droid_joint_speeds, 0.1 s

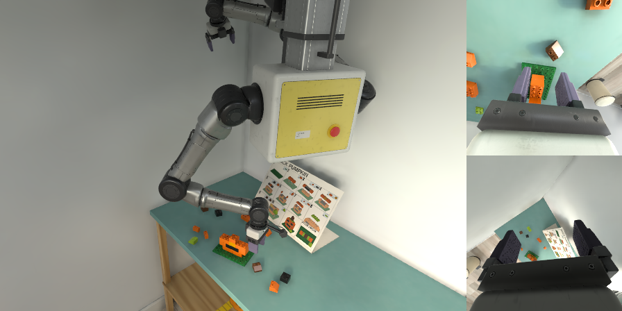R joints 125 -12 -94 55 93 -104 59, 548 118 806, 45 -27 -85, -2 -95 30, 94. L joints 20 33 -120 118 3 -80 -26, 11 124 101, 0 0 -100, -64 77 0, 46. Torso joints 596. Base. Camera -818 513 947, 85 -29 -44, -31 -95 2

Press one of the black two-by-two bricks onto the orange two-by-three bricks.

[0.00, 0.00, 0.00, 0.00, 0.00, 0.00, 0.00, 0.00, -0.48, -0.50, -0.03, -0.48, -0.23, -0.17, 0.16, 0.51, 0.000, 0.000, 0.000, 0.00]
